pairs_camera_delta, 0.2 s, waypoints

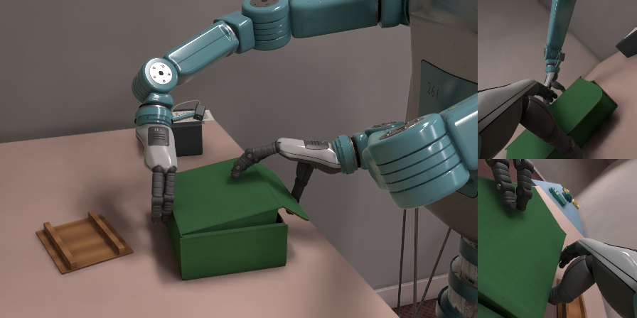R -131 82 1004, -9 95 29, 18 30 -94, 56, tips 13 11 124, 20 82 125, 4 82 125. L 43 51 1029, -62 72 30, 78 57 25, 96, tips 15 15 122, 21 -104 125, 4 -105 125. Base. Camera 525, 0 -92 -39

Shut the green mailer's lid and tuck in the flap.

R: position x=+2 y=+1 z=+0 rotation rx=+0.0 ry=+0.0 rz=-0.1 grip=+1 thumb thumb_x=+3 thumb_y=+0 thumb_z=+0 index index_x=+0 index_y=+0 index_z=+0 middle middle_x=+0 middle_y=+0 middle_z=+0 | L: position x=-17 y=-11 z=-10 rotation rx=+0.1 ry=+0.9 rz=-2.2 grip=-6 thumb thumb_x=-1 thumb_y=-6 thumb_z=+2 index index_x=+0 index_y=-1 index_z=+0 middle middle_x=+0 middle_y=+0 middle_z=+0
